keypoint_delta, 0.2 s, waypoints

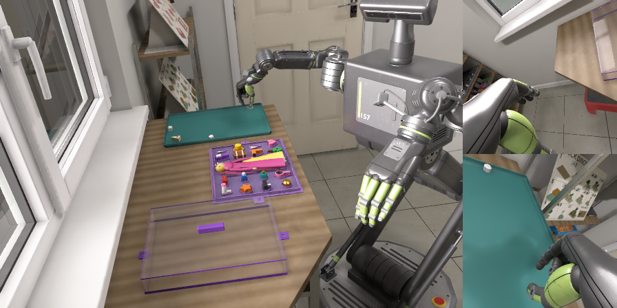R -9 682 1621, 0 100 0, -75 0 66, 13, tips 15 27 124, 15 67 125, 6 43 74, -10 40 66, -21 39 60. L 244 520 671, 0 100 0, 82 0 57, 96, tips 15 12 123, 21 -106 124, 4 -106 125, -13 -107 122, -28 -104 102. Base. Camera 762, -5 49 87, 99 11 0

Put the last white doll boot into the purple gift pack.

R506500540491500498509500502t500500500i500500500m500500500r500500500l500500500 L500500500 B500500500
